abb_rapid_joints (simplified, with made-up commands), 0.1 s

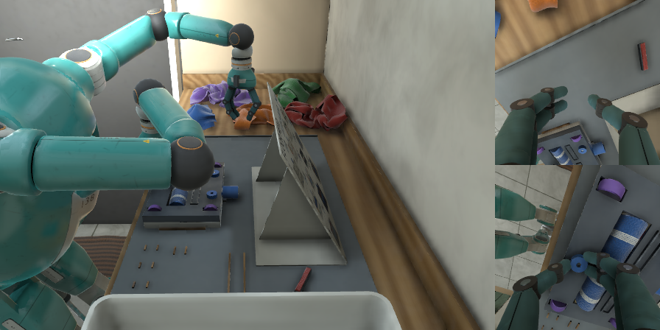R joints 107 18 -70 115 85 -97 94, 283 89 61, 0 -1 -100, 91 42 0, 17, tips 0 -17 145, 12 16 146, -12 17 146. L joints 108 91 -78 102 -77 87 8, 497 360 134, 0 -1 -100, 89 -45 1, 30, tips 0 24 145, 12 -23 146, -12 -22 146. Torso joints 401. Base. Camera 490 -807 606, 2 87 -49, 100 -2 0
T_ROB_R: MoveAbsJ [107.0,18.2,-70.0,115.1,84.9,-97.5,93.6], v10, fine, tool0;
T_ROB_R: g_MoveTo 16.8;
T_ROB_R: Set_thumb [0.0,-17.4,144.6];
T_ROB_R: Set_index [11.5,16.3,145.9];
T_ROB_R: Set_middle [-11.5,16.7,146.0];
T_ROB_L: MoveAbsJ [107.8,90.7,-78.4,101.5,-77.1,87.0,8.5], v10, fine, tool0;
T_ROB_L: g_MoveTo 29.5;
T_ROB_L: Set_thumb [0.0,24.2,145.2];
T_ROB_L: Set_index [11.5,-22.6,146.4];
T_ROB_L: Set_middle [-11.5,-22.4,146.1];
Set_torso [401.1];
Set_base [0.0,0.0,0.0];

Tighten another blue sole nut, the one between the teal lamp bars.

T_ROB_R: MoveAbsJ [106.8,17.6,-69.6,115.0,84.5,-98.1,123.1], v30, fine, tool0;
T_ROB_R: g_MoveTo 1.8;
T_ROB_R: Set_thumb [0.0,-6.2,140.3];
T_ROB_R: Set_index [11.5,8.1,142.9];
T_ROB_R: Set_middle [-11.5,8.0,142.9];
T_ROB_L: MoveAbsJ [107.8,90.7,-78.4,101.6,-77.1,86.9,8.5], v10, fine, tool0;
T_ROB_L: g_MoveTo 29.6;
T_ROB_L: Set_thumb [0.0,23.5,145.5];
T_ROB_L: Set_index [11.5,-22.6,146.3];
T_ROB_L: Set_middle [-11.5,-21.8,146.1];
Set_base [-0.1,0.1,0.0];
